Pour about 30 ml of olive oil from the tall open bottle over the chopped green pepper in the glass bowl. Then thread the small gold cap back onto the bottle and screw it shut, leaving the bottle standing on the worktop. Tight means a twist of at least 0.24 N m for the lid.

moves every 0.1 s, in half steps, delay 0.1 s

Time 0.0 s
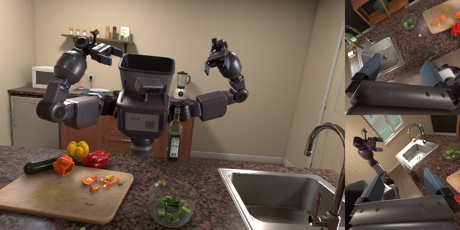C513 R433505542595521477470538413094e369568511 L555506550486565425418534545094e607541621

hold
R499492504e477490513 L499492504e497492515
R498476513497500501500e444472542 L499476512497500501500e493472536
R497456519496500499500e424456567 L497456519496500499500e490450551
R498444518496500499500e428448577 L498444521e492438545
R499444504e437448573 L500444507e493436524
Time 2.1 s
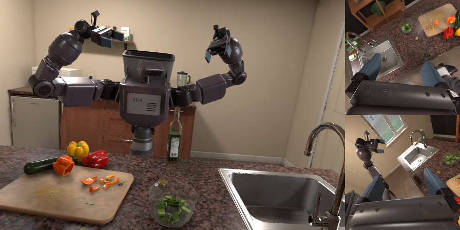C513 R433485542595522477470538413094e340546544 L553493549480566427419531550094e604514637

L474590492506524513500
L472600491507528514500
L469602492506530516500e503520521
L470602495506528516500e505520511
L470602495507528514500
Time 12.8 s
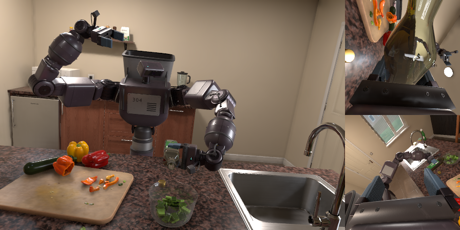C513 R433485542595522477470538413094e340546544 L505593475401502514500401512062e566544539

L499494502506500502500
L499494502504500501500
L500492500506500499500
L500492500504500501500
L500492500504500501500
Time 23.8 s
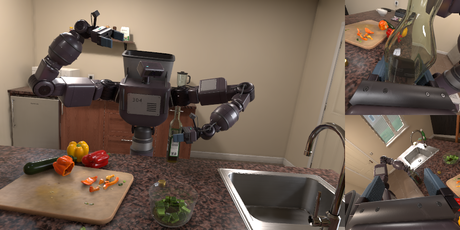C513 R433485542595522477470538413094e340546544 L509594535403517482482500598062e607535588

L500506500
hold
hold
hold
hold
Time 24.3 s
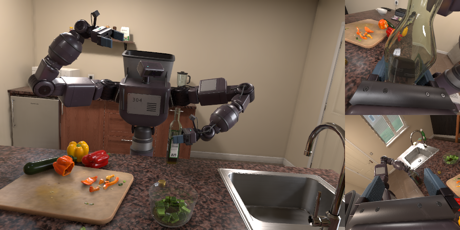C513 R433485542595521477470538413094e340546544 L509596535403517483482500598062e607536587

hold
R505506496497498501467
R510514492496494502500
R516526487492488504500
R522536481488484507500
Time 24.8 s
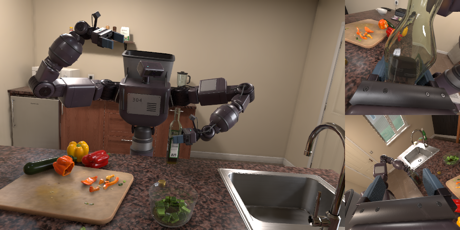C513 R435487541595522479472536411082e341547543 L509596535403517483482500598062e607536587

R531550475484480509500
R537560469482476509500
R541566467481472511500
R542568465480472513500
R542570465478472512500
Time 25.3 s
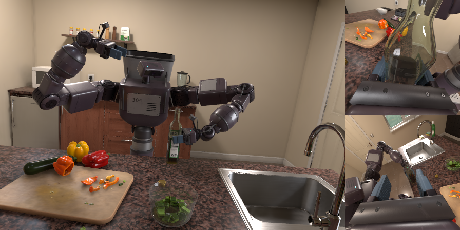C513 R444502534596528496491519402061e350560537 L509596535403517483482500598062e607536587

R542570465479470510500
R540572464480470513500
R540572464480472513500
R539570466478472512500
R540570464478472512500
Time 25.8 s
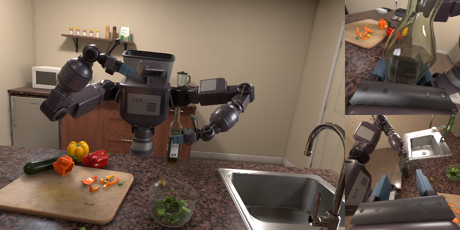C513 R455521524591539515517500401061e362572531 L509596535403517482482500598062e607536587

R539570463478472512500e548526489
R539570463478472512500
R540570464480472513500
R539572463480472513500
R536572464478472512500
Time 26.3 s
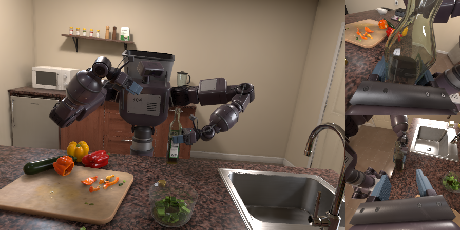C513 R466540515580553529543484411061e374578528 L509596535403517482482500598062e607536587

R535570465478472514500
R535570465477472516500
R535570465477474516500
R532570466479476517500
R529568467479476517500
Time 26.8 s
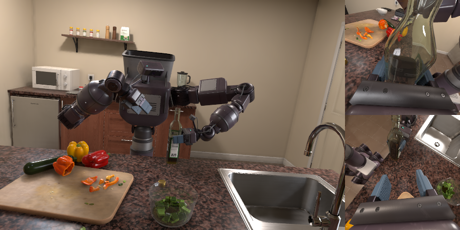C513 R475559505563569536567475430061e385578526 L509596535403517482482500598062e607536587

R529568467476476518500
R529570467476476518500
R530568465478476519500
R530568465478476519500
R530566465478476519500
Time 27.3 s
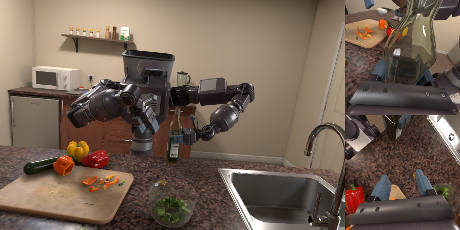C513 R484578496542585532585476453061e396575524 L509596535403517482482500598062e607536587

R528568466478476519500
R529568464476476518500e552494498
R529568464476476518500e555496500
R530568465476476518500
R531566463476476518500
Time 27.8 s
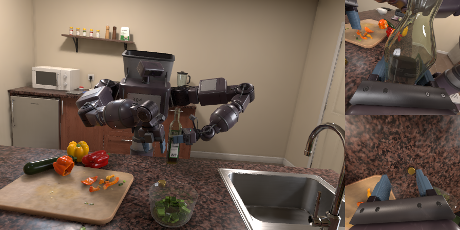C513 R492597486520596520596484479061e410572523 L509596535403517482482500598062e607536587

R530564465478476519500
R528560466479478517500
R524552471481482514500
R520540477485486512500
R515528484490490508500
